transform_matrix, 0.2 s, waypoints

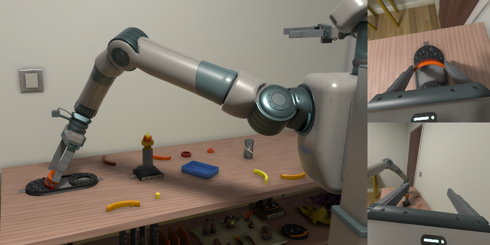R 556 -8 543, 26 96 -7, 96 -26 8, 128. L 427 877 53, -14 46 -88, 96 29 0, 103. Base. Camera -807 608 552, 96 -15 -25, -15 -99 2
right matrix: -0.056 0.964 0.261 0.556 0.089 -0.256 0.963 -0.008 0.994 0.077 -0.072 0.543; gripper: 0.128
left matrix: -0.257 0.957 -0.136 0.427 0.840 0.291 0.458 0.877 0.477 0.003 -0.879 0.053; gripper: 0.103
base: 0.000 0.000 0.000

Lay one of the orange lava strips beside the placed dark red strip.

right matrix: -0.057 0.963 0.262 0.557 0.088 -0.256 0.963 -0.009 0.994 0.078 -0.071 0.543
left matrix: -0.260 0.955 -0.142 0.427 0.836 0.297 0.461 0.876 0.483 0.001 -0.876 0.049; gripper: 0.095
